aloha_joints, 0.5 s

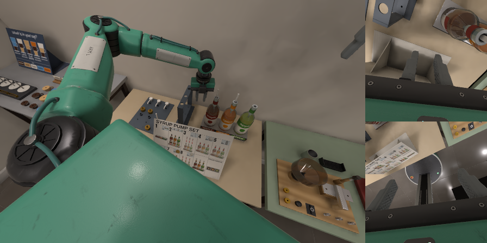R joints 137 33 -103 99 -50 98 -115, 485 -126 710, 0 0 -100, 0 -100 0, 110. L joints 98 47 -111 102 92 -73 84, 588 257 322, 0 -1 -100, 51 -86 1, 28. Torso joints 766. Base. Head 35 54. Camera 115 42 827, 47 33 -82, 57 -82 0
[1.702, 0.826, -1.942, 1.776, 1.605, -1.270, 1.463, 0.25, 2.390, 0.571, -1.791, 1.730, -0.865, 1.706, -2.010, 1.00, 0.766, 0.000, 0.000, 0.000, 0.612, 0.950]

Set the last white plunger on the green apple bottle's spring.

[1.676, 1.112, -2.021, 1.864, 1.518, -1.208, 1.284, 0.25, 2.392, 0.569, -1.790, 1.721, -0.862, 1.712, -2.014, 1.00, 0.763, 0.000, 0.000, 0.000, 0.612, 0.949]
